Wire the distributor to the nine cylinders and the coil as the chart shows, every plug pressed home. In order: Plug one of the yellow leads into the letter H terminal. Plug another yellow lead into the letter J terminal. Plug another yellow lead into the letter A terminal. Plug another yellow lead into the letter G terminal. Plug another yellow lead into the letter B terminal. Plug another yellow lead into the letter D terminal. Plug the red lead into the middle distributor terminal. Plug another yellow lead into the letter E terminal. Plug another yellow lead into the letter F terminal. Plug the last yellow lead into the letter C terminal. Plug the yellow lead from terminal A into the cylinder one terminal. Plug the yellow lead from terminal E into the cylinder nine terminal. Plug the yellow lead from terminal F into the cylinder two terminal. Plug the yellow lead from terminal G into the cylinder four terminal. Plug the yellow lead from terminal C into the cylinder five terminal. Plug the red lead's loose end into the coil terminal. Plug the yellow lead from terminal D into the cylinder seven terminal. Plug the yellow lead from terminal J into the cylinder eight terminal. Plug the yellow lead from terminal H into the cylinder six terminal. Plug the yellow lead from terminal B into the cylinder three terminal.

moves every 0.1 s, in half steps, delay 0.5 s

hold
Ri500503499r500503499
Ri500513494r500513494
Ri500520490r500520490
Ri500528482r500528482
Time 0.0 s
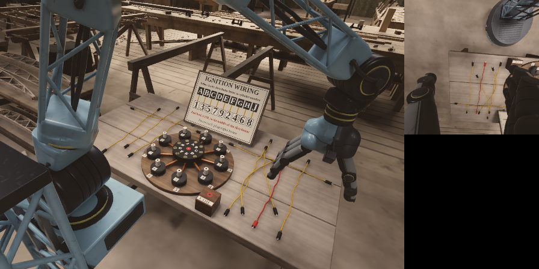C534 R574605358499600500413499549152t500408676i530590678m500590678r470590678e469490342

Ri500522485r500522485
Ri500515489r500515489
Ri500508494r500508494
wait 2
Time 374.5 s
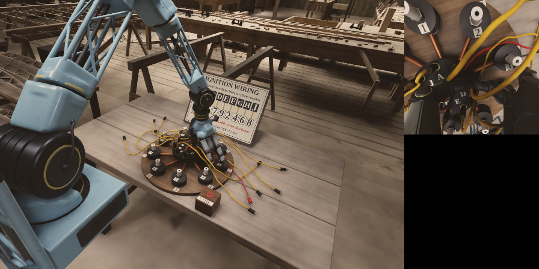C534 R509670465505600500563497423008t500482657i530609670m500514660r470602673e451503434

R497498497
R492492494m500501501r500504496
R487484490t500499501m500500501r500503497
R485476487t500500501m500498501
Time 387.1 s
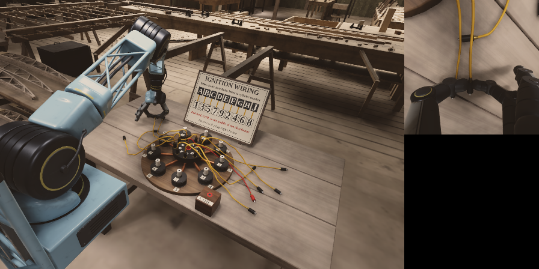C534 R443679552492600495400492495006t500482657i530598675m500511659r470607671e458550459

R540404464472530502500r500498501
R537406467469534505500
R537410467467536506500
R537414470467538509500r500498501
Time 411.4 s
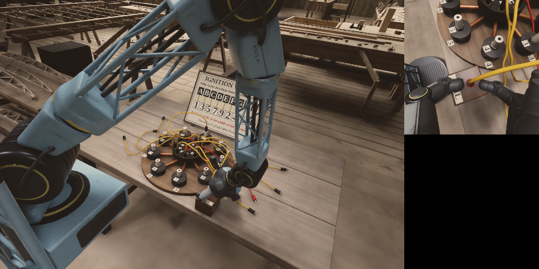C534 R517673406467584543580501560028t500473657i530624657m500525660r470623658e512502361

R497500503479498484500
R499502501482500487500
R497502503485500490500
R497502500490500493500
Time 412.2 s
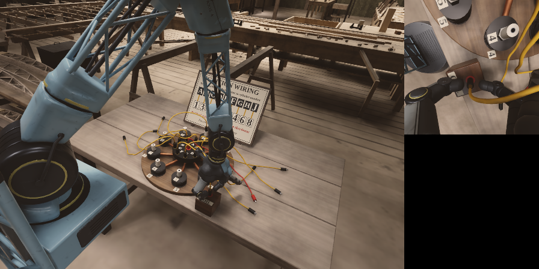C534 R517673406497600504580500560028t500473657i530624657m500524660r470623659e490492392

hold
hold
R499500499t500503501m500497500r500502498
R496500499t500505501m500495500
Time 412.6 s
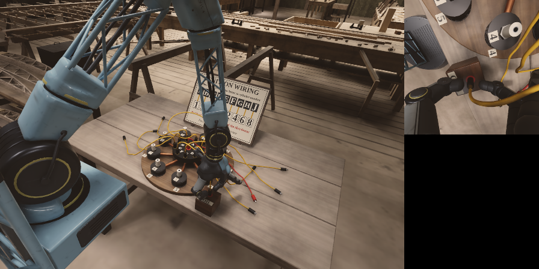C534 R517673406500600500580499560028t500473657i530624657m500524660r470623659e485492398

Rt500505500m500495499
Rt500504500m500495500
Rt500503500m500495500
Rt500503500m500495500
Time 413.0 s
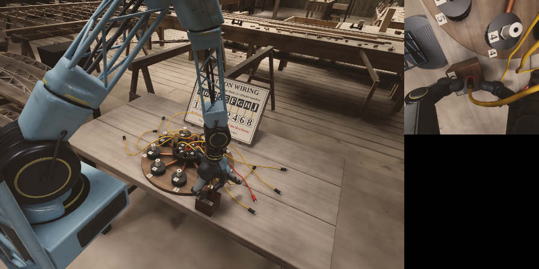C534 R517673406500600500580500560028t500473657i530624657m500524660r470623659e485493398

Rt500503500m500495500
Rt500504500m500495500
Rt500504500m500500499
Rt500502498m500495497
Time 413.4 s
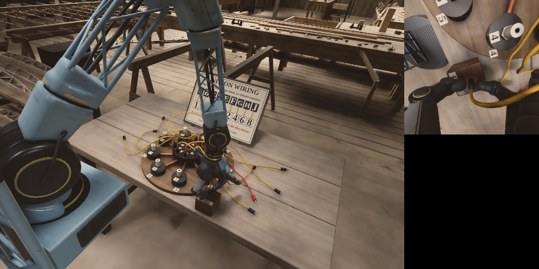C534 R517673406500600500580500560018t500478658i530624657m500519660r470622659e485492398

Rt500509494i500497503m500484491r500499500
Rt500515490i500493506m500474484r500496504
Rt500516490i500492506m500472482r500493506
Rt500516490i500492506r500493505
Ri500492506r500493505
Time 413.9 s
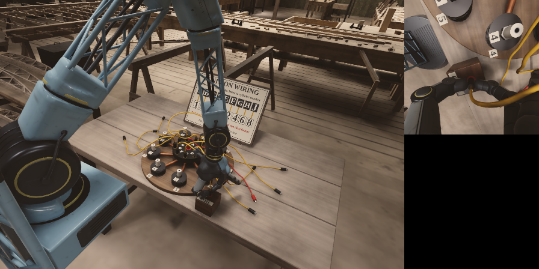C534 R517673406500600500580500560011t500481659i530624657m500516661r470622659e485492398

Rt500516490i500492505r500493505
R499494499i500492505r500493505
R499492499i500492505r500494504
R499488499t500517490i500492505m500472482r500497502
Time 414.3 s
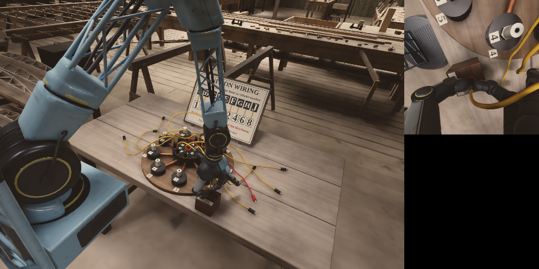C534 R517674406500600500580500560008t500483657i530617663m500513660r470616664e485493398

R499484499i500492505m500472481r500501499
Ri500492504r500500499
hold
Rr500496502
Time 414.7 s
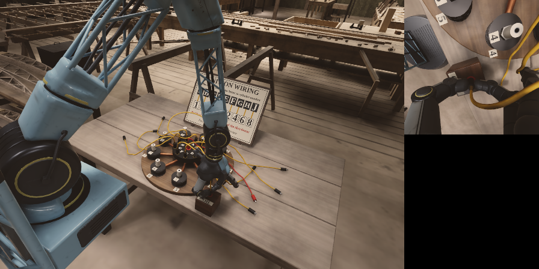C534 R517673406500600500580500560008t500483657i530609669m500514660r470609669e485492398

Ri500497501m500471481r500493504
R499498499
R499490499
R499482499
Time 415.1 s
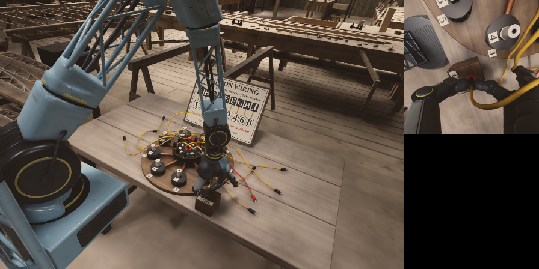C534 R517672406500600500580499560007t500483658i530599675m500514660r470606671e484491398

R500470500e478478488
R499458501e468472487
R499450504e455468491
R497444508
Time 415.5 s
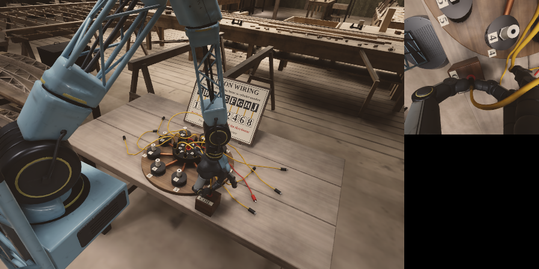C534 R517671406500600500580500560007t500483658i530595676m500514660r470600675e483491398

R495438518499498501500
R494434528499494501500
R489430549500488500500
R485426568500482500500
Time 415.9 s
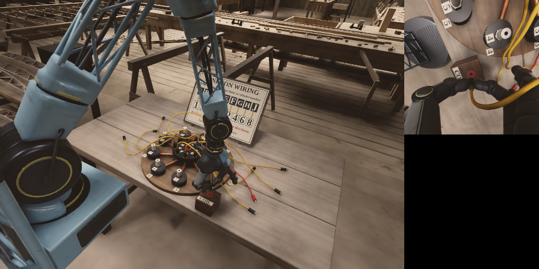C534 R517665406500600500580500560007t500483658i530595676m500514660r470599675e479486396

R482422579500474500500
R482422582499466501500
R482424582499458501500
R482424579500454500500
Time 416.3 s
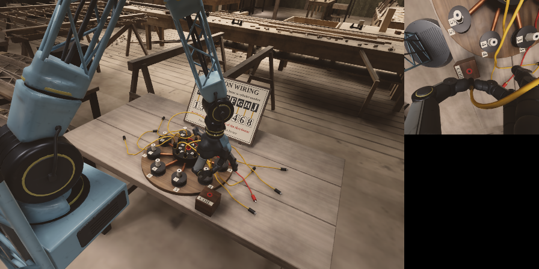C534 R516650411500600500578500563007t500483658i530595676m500514660r470599675e466479394

R483426577500452500500
R482428576500452500500
R483430577500450500500
R483432575500448500500
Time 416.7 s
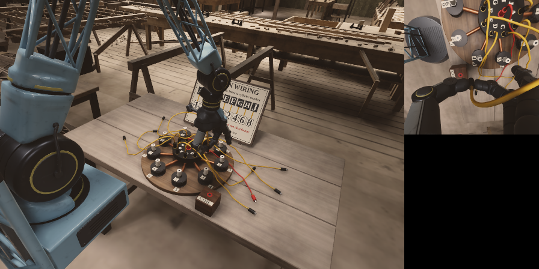C534 R512634427500600500563500578007t500483658i530595676m500514660r470599675e453473391

R483434572500446500500
R483438572500448500500
R482452573500450500500
R479470573501452501500
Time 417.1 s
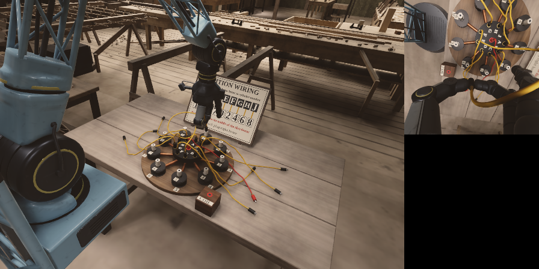C534 R508618444501600500531500595007t500483658i530595676m500514660r470599675e446469387

R476492579499452501500
R473506587500452500500
R467516596500452500500
R466520600501454501500e510532562
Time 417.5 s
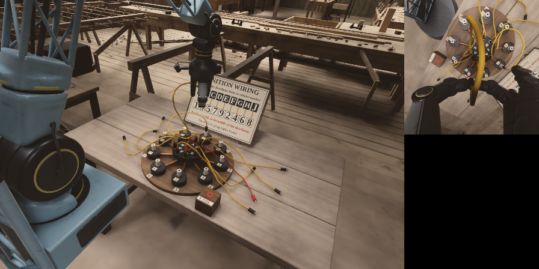C534 R505604460501600500492500600007t500483658i530595676m500514660r470599675e443469386

R466518603501456501500e509534564
R464516604501460499500
R467516598501468499500
R470520587503474500500
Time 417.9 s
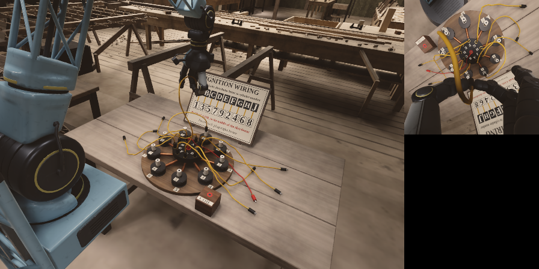C534 R499603478500600499457501590007t500483658i530595676m500514660r470599675e445472393

R479534565503480500500
R487554541501488499500
R494580520501494499500
R497602508
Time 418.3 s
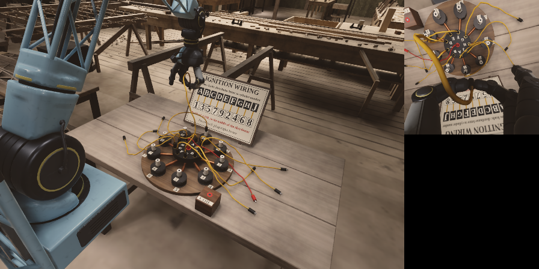C534 R492606500500600499431501572007t500483658i530595676m500514660r470599675e448479407

R501610501
R501606499
R500594497
R500582497
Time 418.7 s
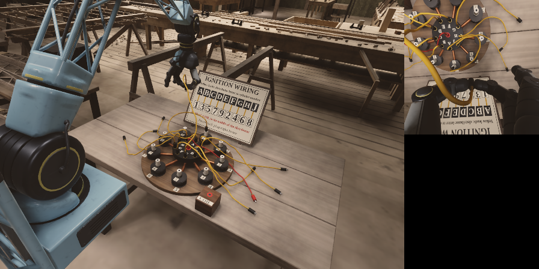C534 R488614511500600499422501563007t500483658i530595676m500514660r470599675e450487418

R501572499
R501562499
R500552500
R500542500
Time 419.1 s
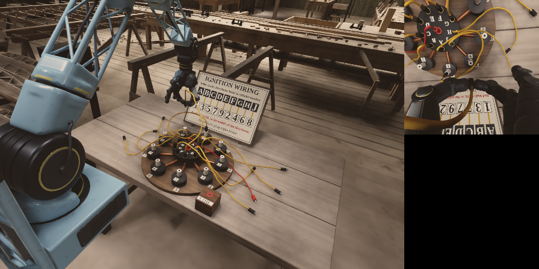C534 R488638513500600499422501562007t500483658i530595676m500514660r470599675e454496427

R499530499
R500520500
R500512500
R501508499
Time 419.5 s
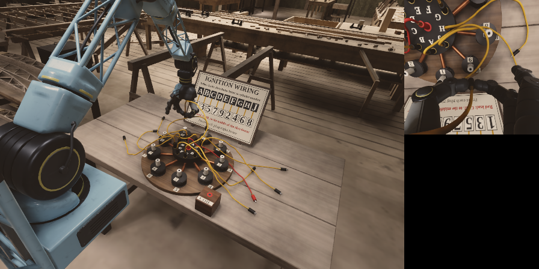C534 R488653513500600499422501562007t500483658i530595676m500514660r470599675e457504433

R501506499
hold
hold
hold
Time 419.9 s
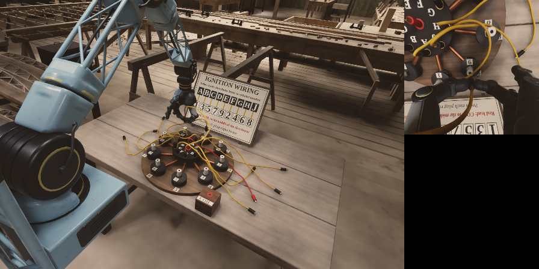C534 R488659513500600500422500562007t500483658i530595676m500514660r470599675e458508436

R500508494503500506500
R502514493503500509500e523506495
R504518493503500509500e521510499
R500518497
R499514499
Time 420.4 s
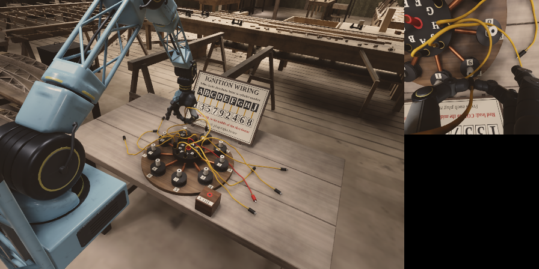C534 R488660513500600500422500562007t500483658i530595676m500514660r470599675e458508437

R501510499
R501510499
R500512500
R500514500
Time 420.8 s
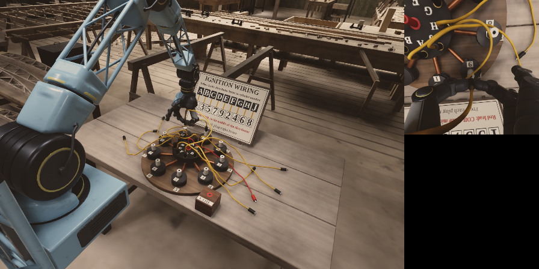C534 R488663512496600501422496562007t500483658i530595676m500514660r470599675e462510436

R499518499
R499520499
R499522499500500503500
hold
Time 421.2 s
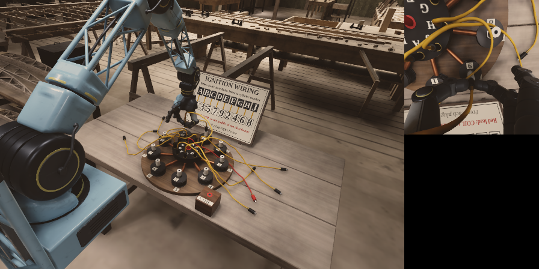C534 R488666512495600502422495562007t500483658i530595676m500514660r470599675e463511437

R500516500
hold
hold
R499506499
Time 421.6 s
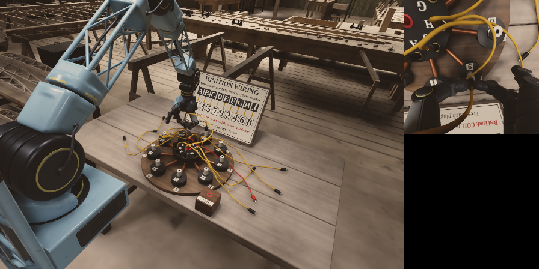C534 R488667511496600502422495562007t500483657i530595676m500514660r470599675e463512438

R499500499
R499498499
hold
hold
hold
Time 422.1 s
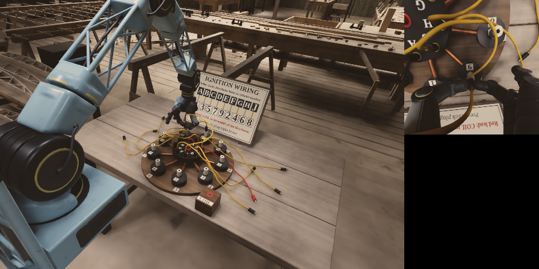C534 R488668512495600502422494562008t500483657i530595676m500514660r470599675e464513437

Rt500515491i500502499m500474483r500501499
Rt500506495i500514493m500487491r500512493
Rt500496500i500522487m500503498r500521487
Rt500493501i500520488m500509500r500521485
Rt500492501i500516489m500510500r500514490
Rt500493501i500511491r500509492
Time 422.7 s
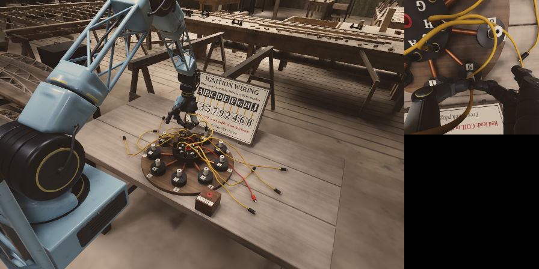C534 R488668512494600502422494562007t500483657i530595676m500514660r470599675e464512437

Rt500497500m500503500
Rm500499500
R501494501t500501500m500499500
R504482504
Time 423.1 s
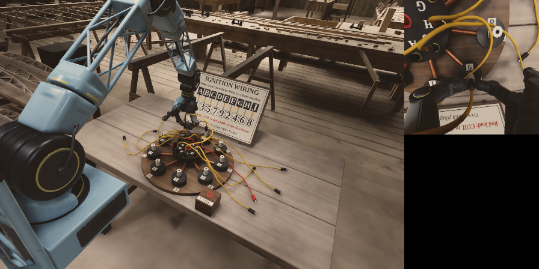C534 R488668511494600502422494562016t500479657i530616664m500518660r470618663e464512437

R508470509
R510460510
R517454520
R525450532
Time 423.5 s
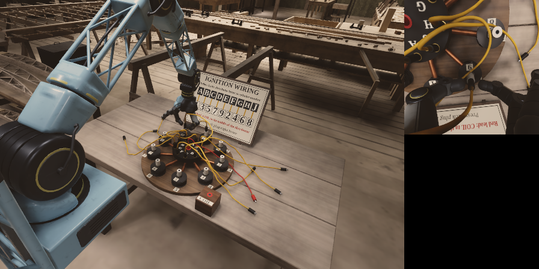C534 R488667511494600502422494562025t500475657i530624657m500523660r470624657e464512437

R539452549
R550456563
R555456569
R554452567
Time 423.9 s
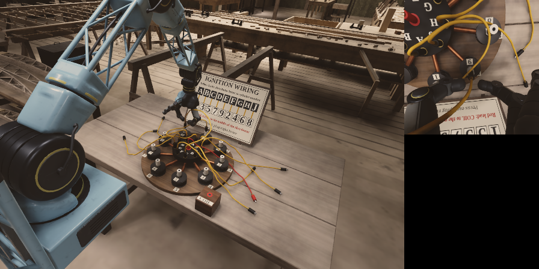C534 R489661513494600502422494562024t500476658i530624657m500522660r470625657e464510435

R542450549
R519454523
R506452503
R501444496
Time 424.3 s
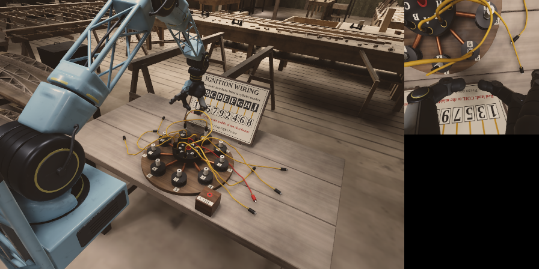C534 R498650525494600502422494562024t500476658i530624657m500522660r470625657e465512436

R504440487499504499500
R507438479500508500500
R513434465500514500500
R521432447500520500500e484444457
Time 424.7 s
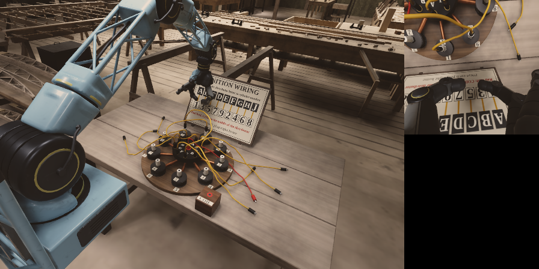C534 R505640533494600502422494562024t500476658i530624657m500522660r470625657e468517438

R527438430500526500500
R530446418500530500500
R537454409500534503500
R541462402500534503500
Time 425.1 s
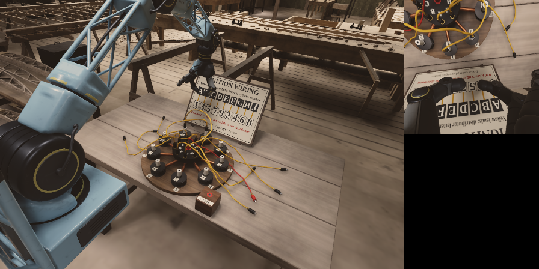C534 R507627530495600502425494565024t500476658i530624657m500522660r470625657e467510434

R541470399500534500500
R539476396500534500500
R540482395499536501500
R543488395499536501500
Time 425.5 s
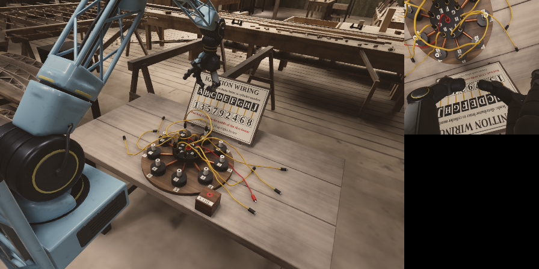C534 R512615514496600504439494579024t500476658i530624657m500522660r470625657e463497423

R544494393500534500500
R541498393500534500500
R543502392500534500500
R542506393499534501500
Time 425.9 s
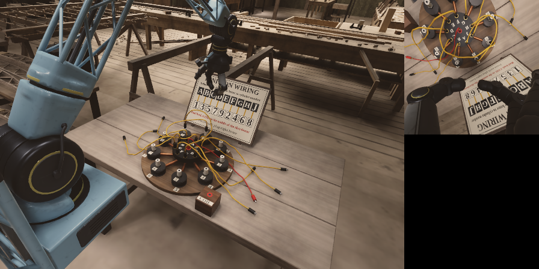C534 R520609495496600506459493591024t500476658i530624657m500522660r470625657e462485408

R541512393497534500500
R543516395499534499500
R541522396500534500500
R541528396500534500500
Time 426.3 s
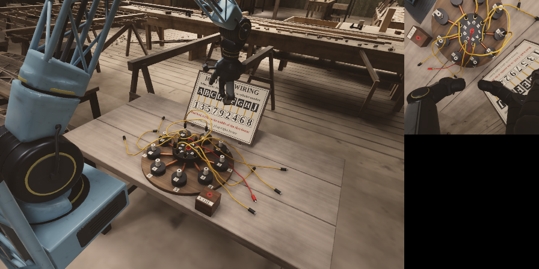C534 R530607470498600508487492599024t500476658i530624657m500522660r470625657e460478397

R539534402500534500500
R538540405499534499500
R537548409499534499500e521508499
R534558411499532499500
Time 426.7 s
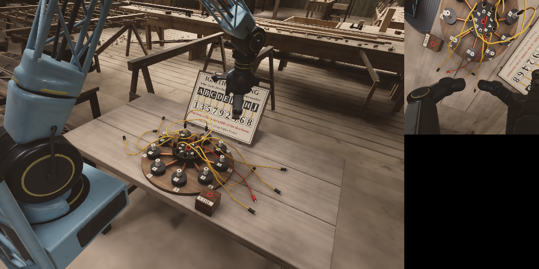C534 R539610447500600508513492599024t500476658i530624657m500522660r470625657e460474388

R531566420500530497500
R530574427501530499500
R525582437500526500500
R519592448499522499500
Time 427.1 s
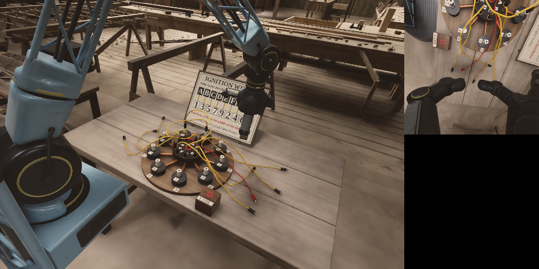C534 R547618426502600508538492592024t500476658i530624657m500522660r470625657e464474384

R516594462499518499500
R510594473500514497500
R507590482500510497500
R503582489
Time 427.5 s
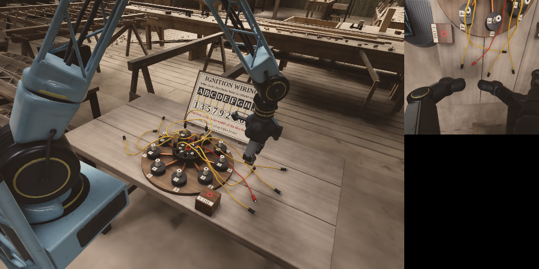C534 R554633409504600508558491581024t500476658i530624657m500522660r470625657e472478384

R501572496500502500500
R500564497
R500554500501500499500
R500544500
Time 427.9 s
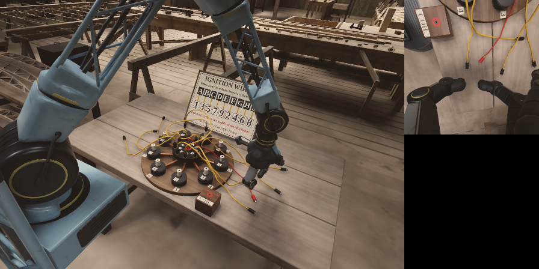C534 R557653401506600506567491573024t500476658i530624657m500522660r470625657e486487386

R499534501
R500524500
R500514500
R500508500
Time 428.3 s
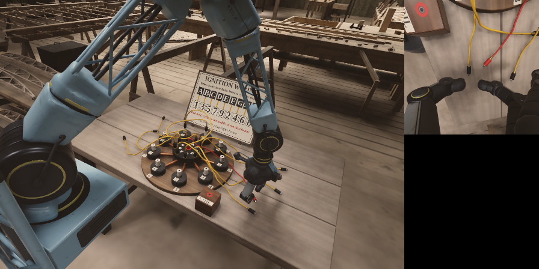C534 R557668400506600506569492572024t500476658i530624657m500522660r470625657e497496388

hold
hold
hold
R499516499501498501500
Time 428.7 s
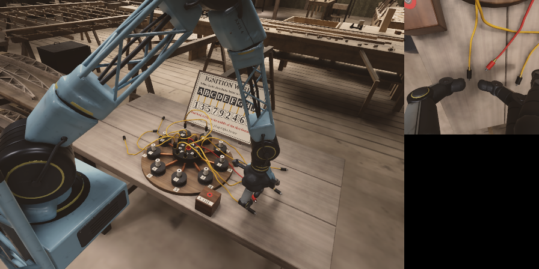C534 R557675400506600506569491572024t500476658i530624657m500522660r470625657e503501387

R499534499
R501546499503498503500
R501544501503496503500e534534492
R499540499
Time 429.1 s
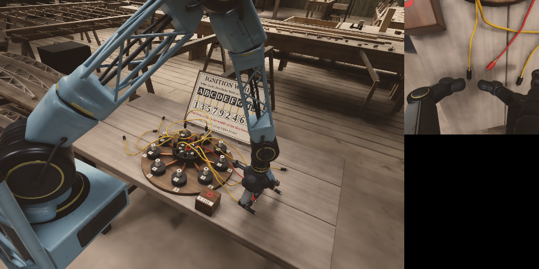C534 R557676400506600507569491572024t500476658i530624657m500522660r470625657e504502387

R500536500
R500528500
R500518500
R500508500
